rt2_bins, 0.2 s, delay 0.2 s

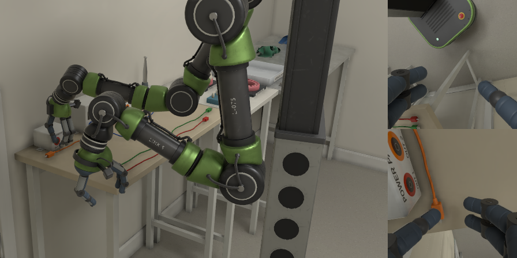R 648 -174 59, 2 5 -100, -93 37 0, 26, tips 0 -22 145, 12 21 146, -12 21 147. L 332 211 126, -15 -30 -94, 69 65 -32, 59, tips 0 39 145, 12 -37 147, -12 -37 147. Base. Camera -80 1243 769, 18 -91 -39, -98 -21 5

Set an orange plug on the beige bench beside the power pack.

0 128 128 127 128 128 128 201 128 128 128 128 128 128 128 128 128 128 128 128 128 128 128 135 128 128 128 128 128 128 128 128 128 128 128 128
